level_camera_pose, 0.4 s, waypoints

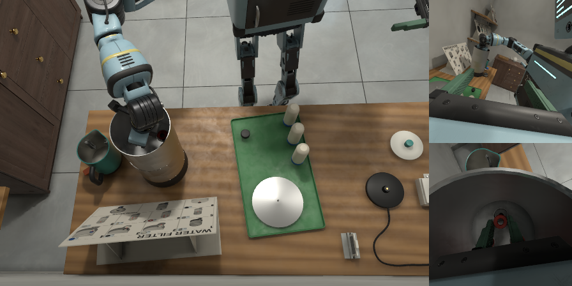R -283 905 381, -34 94 7, 20 0 98, 29. L 409 678 627, -99 9 -11, -12 -12 99, 110. Base. Camera 1148, -6 93 36, 100 6 0
R429726345466594507520500598029 L602669407401509489488488599110 B500500500

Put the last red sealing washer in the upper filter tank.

R427731346466594507520500598026
